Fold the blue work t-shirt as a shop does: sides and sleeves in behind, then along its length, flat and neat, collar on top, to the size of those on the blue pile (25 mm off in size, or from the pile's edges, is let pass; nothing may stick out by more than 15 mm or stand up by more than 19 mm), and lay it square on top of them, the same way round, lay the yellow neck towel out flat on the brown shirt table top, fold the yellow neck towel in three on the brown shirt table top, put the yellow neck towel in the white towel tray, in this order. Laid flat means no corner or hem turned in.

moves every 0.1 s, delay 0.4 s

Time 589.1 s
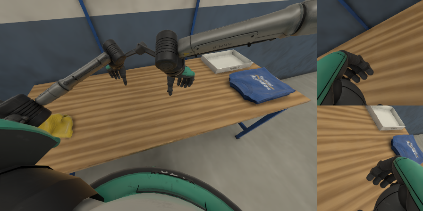C553 R518579332500600500562500578056t515511624i521582625m504582625r488583622l472584609e576505282 L450594367500600500555500417055t515488624i521418626m504418625r488417622l472415609e399565290 E512550

B478532500
B480529500
B481526500
B483523500
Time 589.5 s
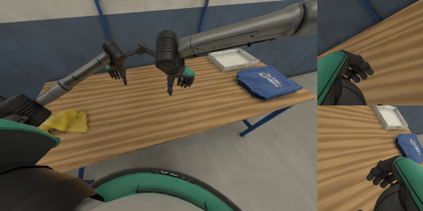C553 R518579332500600500562500578056t515511624i521582625m504582625r488583622l472584609e577505282 L449594367500600500555500417055t515488624i521418626m504418625r488417622l472415609e399565290 E512550

B485521500
B488518500
B490515500
B492511500
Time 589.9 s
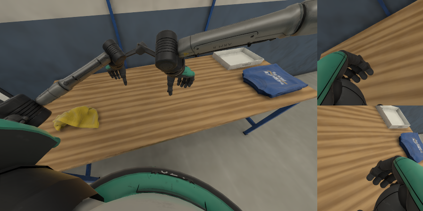C553 R518579332500600500562500578056t515511624i521582625m504582625r488583622l472584609e577505282 L450594367500600500555500417055t515488624i521418626m504418625r488417622l472415609e400565290 E512550

B494508500
B497505500
B499503502
B499506510
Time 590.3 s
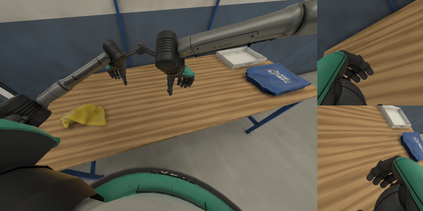C552 R518579332500600500562500578056t515511624i521582625m504582625r488583622l472584609e578505283 L450594367500600500555500417055t515488624i521418626m504418625r488417622l472415609e401565290 E512550

B498513524
B496522539
B495530552
B493536562
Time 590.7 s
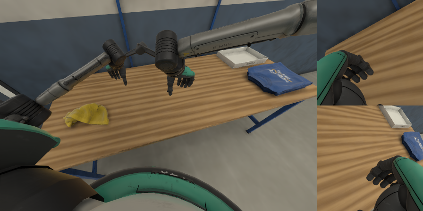C552 R518579332500600500562500578056t515511624i521582625m504582625r488583622l472584609e577505284 L449594367500600500555500417055t515488624i521418626m504418625r488417622l472415609e400565290 E512550

B493540569
B492541573
B492541573
B492539570
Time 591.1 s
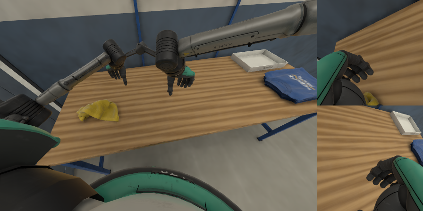C553 R518579332500600500562500578056t515511624i521582625m504582625r488583622l472584609e574505285 L449594367500600500555500417055t515488624i521418626m504418625r488417622l472415609e396565288 E512550

B493535563
B495530553
B496523540
B498515525
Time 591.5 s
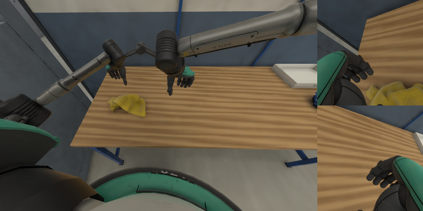C553 R518579332500600500562500578056t515511624i521582625m504582625r488583622l472584609e575505285 L449594367500600500555500417055t515488624i521418626m504418625r488417622l472415609e397565288 E512550

B499506511
hold
hold
hold
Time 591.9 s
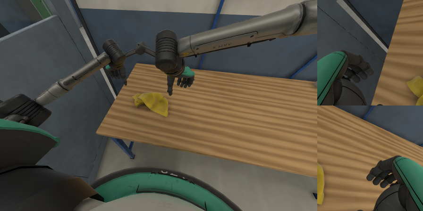C553 R518579332501600500562500578056t515511624i521582625m504582625r488583622l472584609e579505283 L450595367501600500555500417055t515488624i521418626m504418625r488417622l472415609e401565290 E512550

hold
hold
hold
R500502498499501502500
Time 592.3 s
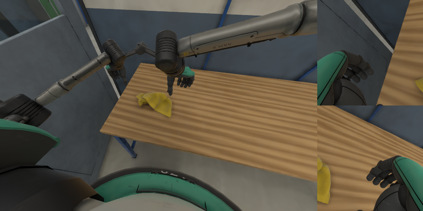C553 R518579332500600500562500578056t515511624i521582625m504582625r488583622l472584609e578505283 L449594367500600500555500417055t515488624i521418626m504418625r488417622l472415609e400565290 E512550

R498507496497503505500
R495511494494506509500
R491515491491508513500e506511502
R487518488489511517500e506512502
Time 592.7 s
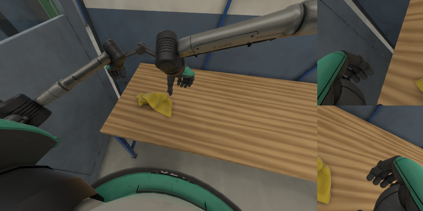C553 R518579332500600500562500578056t515511624i521582625m504582625r488583622l472584609e579505283 L450594367500600500555500417055t515488624i521418626m504418625r488417622l472415609e401565290 E512550

R484520486487515520500e509517502
R481520484484518523500e511522502
R478519483482522525500e513525501
R476515484479526527500e513526500
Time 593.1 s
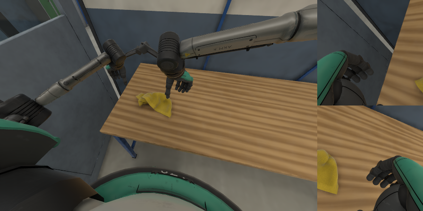C553 R514585328484598490568518571056t515511624i521582625m504582625r488583622l472584609e581510284 L449594367500600500555500417055t515488624i521418626m504418625r488417622l472415609e401565290 E512550

R473513485475530529500e515530498
R471508489472535531500e517536496
R468501494469539533500e516539494
R464493500466542535500e516542491
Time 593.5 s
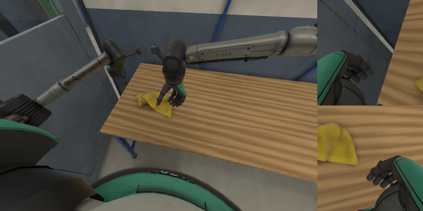C553 R504593321448582479572556540056t515511624i521582625m504582625r488583622l472584609e586520285 L449594367500600500555500417055t515488624i521418626m504418625r488417622l472415609e401565290 E512550

R460482506465543537500e512543490
R459473511465541537500
R463465516466538537500
R472461522466537536500
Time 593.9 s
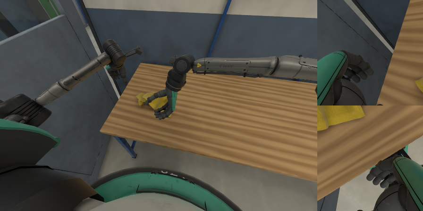C553 R489593317409541492541588475056t515511624i521582625m504582625r488583622l472585609e592536282 L449594367500600500555500417055t515488624i521418626m504418625r488417622l472415609e401565290 E512550

R485464528464537535500
R499470533461537535500
R510480536460536533500
R516490535461534531500
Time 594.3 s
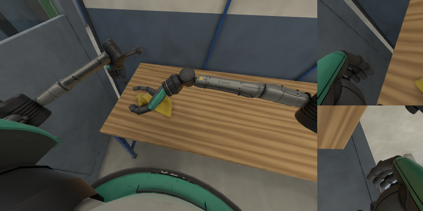C553 R472580325409498540468564430056t515511624i521582625m504582625r488583622l472585609e594553278 L449594367500600500555500417055t515488624i521418626m504418625r488417622l472415609e401565290 E512550

R515497531464532529500
R512502526467531526500e480532489
R510505520469529524500e477525493
R508508514471527523500e474523495
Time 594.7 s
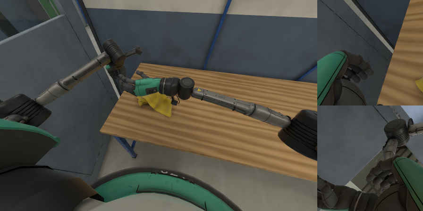C553 R474569341446499584416495446056t515511624i521582625m504582625r488583622l472585609e592568272 L449594367500600500555500417055t515488624i521418626m504418625r488417622l472415609e401565290 E512550

R507512508472526521500e472522495
R505514502472526519500e470519497
R503514496473525518500e469516498
R502515491475523516500e469514498
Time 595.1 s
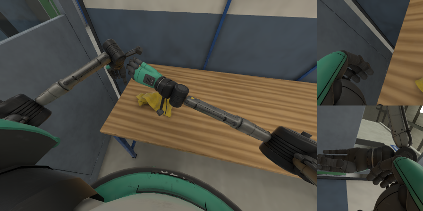C553 R480572352481531593415448500056t515511624i521582625m504582625r488583622l472585609e584579268 L449594367500600500555500417055t515488624i521418626m504418625r488417622l472415609e401565290 E512550

R503517488476522514500e470511497
R507519486476523513500e474508498
R513522485476525513500e480504499
R521527487477527513500e489502500
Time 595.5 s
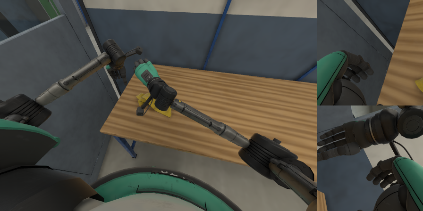C553 R483580352500564577441438552056t515511624i521582625m504582625r488583622l472585609e571586267 L449594367500600500555500417055t515488624i521418626m504418625r488417622l472415609e401565290 E512550

R528529490480529512500e497499502
R534529492483530510500e503498503
R536525493486529508500e506496503
R535520494490527506500e508495503
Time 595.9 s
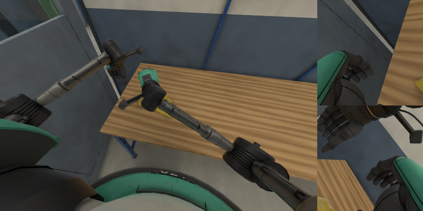C553 R488590345506588548477455586056t515511624i521582625m504582625r488583622l472585609e563589266 L450594367500600500555500417055t515488624i521418626m504418625r488417622l472415609e401565290 E512550

R532515495493524505500e508495503
R528513496495521503500e507496503
R524510496496518502500e505497503
R519507496497515501500e504497502
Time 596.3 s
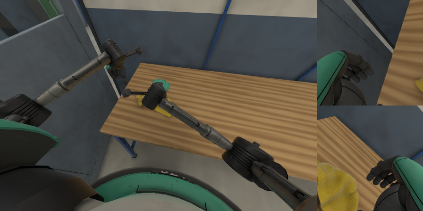C553 R502603341507597523522476595056t515511624i521582625m504582625r488583622l472585609e566588267 L449594367500600500555500417055t515488624i521418626m504418625r488417622l472415609e401565290 E512550

R515504497498512501500e503497502
R510502498499508500500e502498502
R506502499499504500500
hold
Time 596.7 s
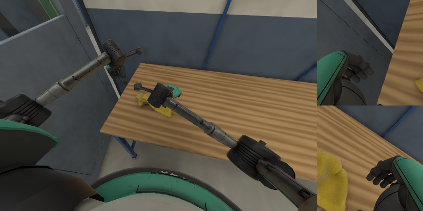C553 R513608338507599514550485585056t515511624i521582625m504582625r488583622l472585609e569586267 L449594367500600500555500417055t515488624i521418626m504418625r488417622l472415609e401565290 E512550

hold
hold
R499501500t500504500i500496500m500496500r500496500l500495500 L501501498501502500500t500496500i500504500m500504500r500504500l500504500
R498503501t500510500i500490500m500490500r500491500l500494500 L503502497503505501500t500495500i500505500m500505500r500505500l500505500
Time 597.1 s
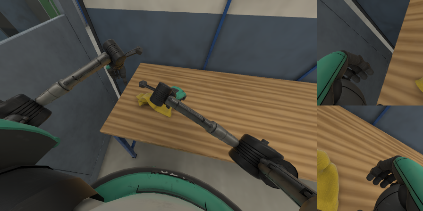C553 R517609338508599511558486580056t515511624i521582625m504582625r488583622l472585609e569586268 L449594367500600500555500417055t515488624i521418626m504418625r488417622l472415609e401565290 E512550

R497506502t500506500i500497500m500499500r500494500 L504504496505508501500t500495500i500505500m500505500r500505500
R497508502t501519497i500491499m500496499r500494500l500495500 L505505495506510501500t500495500i500502500m500501500l500503500
R497509503t500501500i500496500m500496500l500495500 L506506494507511501500t501485498i500507499m500503499
R497510503t500501500m500495500r500496500 L507507493508512502500t500499500i500502500m500501500
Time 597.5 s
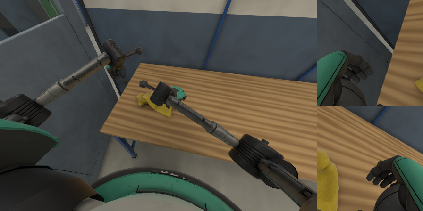C553 R517610338508599511558486580052t515513624i521580626m504580625r488581622l472582609e569586268 L450594367500600501554501416052t515487624i521420626m504420625r488419622l472417609e400565289 E512550

R497510503t500499501i500499500m499500500 L507508493509513502500i500499500
R497510503t501518496i500491498m500497499 L507508494508513502500t499507501i500497500
R497510503t500500501i500500499m500499500 L507508494508513501500m500499500
R498510502i500502501 L507508494508513501500
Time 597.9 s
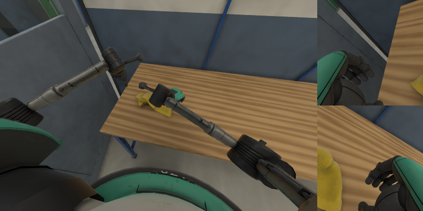C553 R516613339508599511558486580033t515525623i521571625m504574625r488574622l472575609e568587267 L452597365499599511540510409036t515476623i521426625m504424625r488423622l472421609e395564284 E512550

R498511502t499490502i500505501 L507508494508513502500t500501500
R498511502 L507509495508513502500
R499510501 L507510495509514501500
R499509501 L507510495509513501500
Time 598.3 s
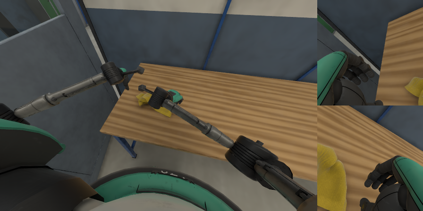C553 R514618340508599511558486580025t516530623i521568624m504571625r488572622l472574609e566588267 L455600363499597523521523405043t515482624i521424625m504424625r488423622l472421609e390562279 E512550

R499510501 L507509496508513501500
R499510500 L507509497508513501500
R500509500 L506510497508513499500
R500510500e501499500 L506510497508513497500
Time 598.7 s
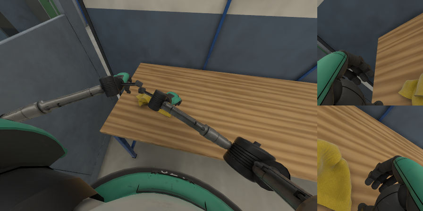C553 R514622341508599511558486580034t515523624i521571625m504572625r488572622l472574609e565588266 L458604361502594535502535406044t515483624i521424625m504423625r488423622l472421609e386560274 E512550

R500510500 L506511497508513496500
R500509500 L506511497509513496500
R501510500 L507511498509513496500
R500509500 L507511498508513497500e501507494
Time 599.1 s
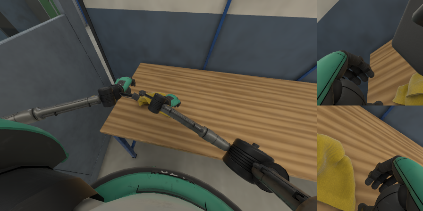C553 R514627341508599511558486580034t515523624i521571625m504572625r488572622l472574609e565589265 L462608361510589545484546413044t515483624i521424625m504423625r488423622l472421609e383558270 E512550

R500509500 L506512499508512497500e502512493
R500509500 L507512499508512496500e505519489
R500509499 L506511499507512496500e508525486
R500506500 L505509499507510497500e508523486
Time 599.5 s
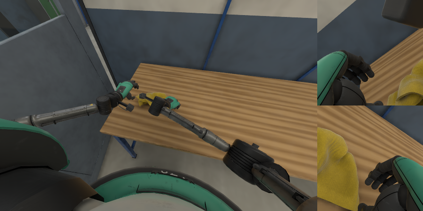C553 R514631341508599511558486580034t515523624i521571625m504572625r488572622l472574609e565590265 L465613360524581553471558424044t515483624i521424625m504423625r488423622l472421609e383560267 E512550

R500506499 L503509499506507498500e507516493
R500504500 L503506500504506499500e504507499
L503503500502504499500e502502502
hold
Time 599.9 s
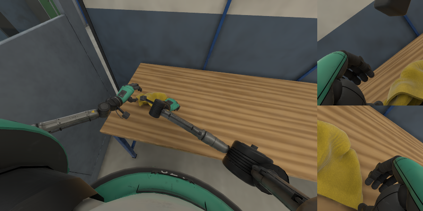C553 R514635341508599511558486580034t515523624i521571625m504572625r488572622l472574609e564590264 L468617360537574556461567437044t515483624i521424625m504423625r488423622l472421609e385569262 E512550

hold
hold
hold
hold
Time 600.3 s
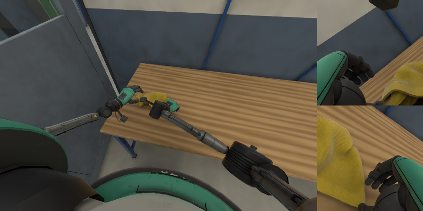C553 R514636341508599511558486580034t515523624i521571625m504572625r488572622l472574609e564590264 L469620359543571556458571443044t515483624i521424625m504423625r488423622l472421609e387571262 E512550

R501500500
hold
R501500500
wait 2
L501500501
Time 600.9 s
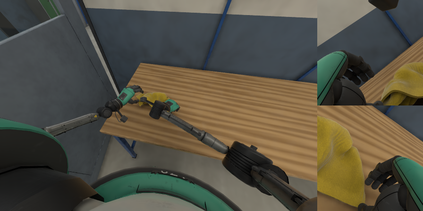C553 R514636341508599511558486580034t515523624i521571625m504572625r488572622l472574609e564590264 L469620360543571557458571443044t515483624i521424625m504423625r488423622l472421609e387571262 E512550

R499500501 L502502502
R499501501 L502503503501500500500
R498502501499500501500 L503504504
R498502501 L504505504501500499500
R498503501499500501500 L504506505501500499500
R499503501499500501500 L504505506
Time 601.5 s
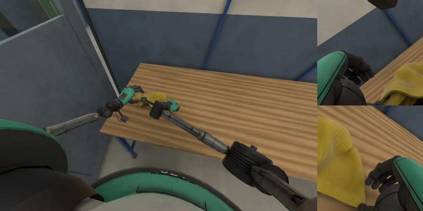C553 R514637341508599511558486580034t515523624i521571625m504572625r488572622l472574609e564590264 L470620360543570557458571444044t515483624i521424625m504423625r488423622l472421609e387572262 E512550

R500504501 L505505505501500499500
R500504501499500500500 L505505505
R500504500 L504505506501500500500
R500505500 L505505506
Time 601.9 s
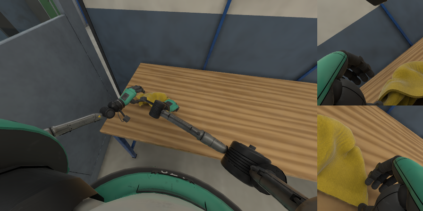C553 R513638342506599509558489580034t515523624i521571625m504572625r488572622l472574609e563590264 L472623363543569558459572444044t515483624i521424625m504423625r488423622l472421609e390574264 E512550

R500506500 L505505506
R500505500 L505503506
R500504499 L505501507
R500503499 L506500508
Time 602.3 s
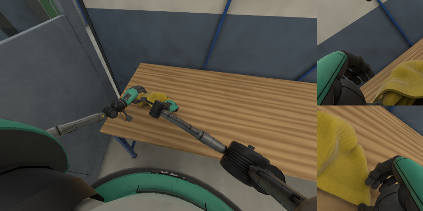C553 R513640342506599509558489581034t515523624i521571625m504572625r488572622l472574609e562591264 L474625365544568559459573445044t515483624i521424625m504423625r488423622l472421609e392576267 E512550

R500503500 L506500508
R500503500 L505500506
R500503500 L503499504
R500503500 L502496502
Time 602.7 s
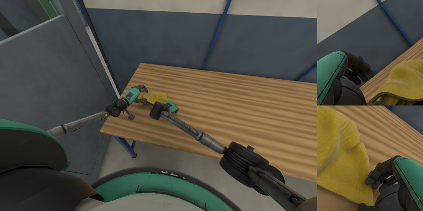C553 R513642342507599509558489581034t515523624i521571625m504572625r488572622l472574609e562591263 L476626368544568559459573445044t515483624i521424625m504423625r488423622l472421609e395578269 E512550

R500503500 L501493501
L500493500
R500503499 L500494501
Rt501499500
